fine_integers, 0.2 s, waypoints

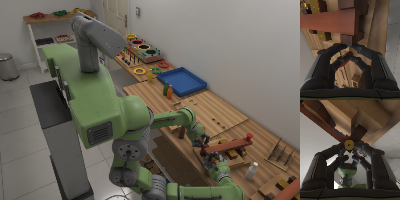R 514 -232 103, 47 82 -33, -76 18 -63, 21, tips 18 -20 147, 18 17 146, -18 12 145, -18 -12 145. L 551 -117 93, 50 -13 -86, -83 20 -51, 8, tips 18 12 145, 18 -12 145, -18 -6 145, -18 4 145. Base. Camera -140 -634 961, 44 67 -59, 85 -52 4
51425,-23195,10290,-14844,12085,2155,2120,1807,-1972,14683,1842,1748,14639,-1842,1191,14545,-1842,-1167,14537,55103,-11710,9265,-16989,21656,-6024,807,1842,1158,14539,1842,-1249,14546,-1842,-644,14485,-1842,377,14478,0,0,0

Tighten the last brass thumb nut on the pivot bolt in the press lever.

52219,-23399,10583,-13780,15274,6367,516,1811,-587,14099,1842,-127,13800,-1842,-343,13778,-1842,367,13769,55095,-11720,9254,-16986,21662,-6018,0,1841,-325,13841,1842,951,13491,-1842,1552,13285,-1842,-1725,13260,-7,-6,-2
